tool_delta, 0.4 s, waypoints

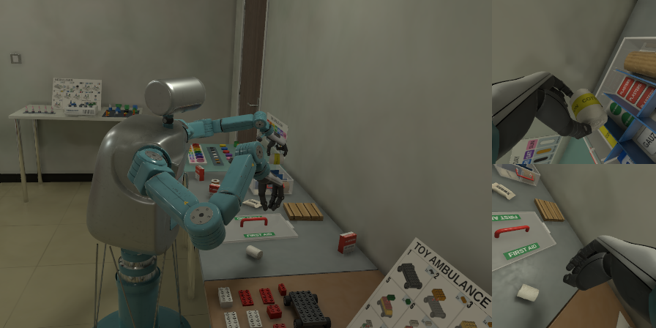R 108 511 1179, 0 100 0, 82 0 57, 8, tips 15 35 124, 21 58 126, 4 59 125. L 195 544 1932, -1 92 40, -100 0 -3, 42, tips 15 -8 124, 15 -86 125, 6 -43 73. Base. Camera 1482, 2 30 95, 100 -7 0

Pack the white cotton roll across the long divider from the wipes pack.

R500500500500500500499t500500500i500500500m500500500 L437517539492500482498t500499500i500502500m500500500 B500500500
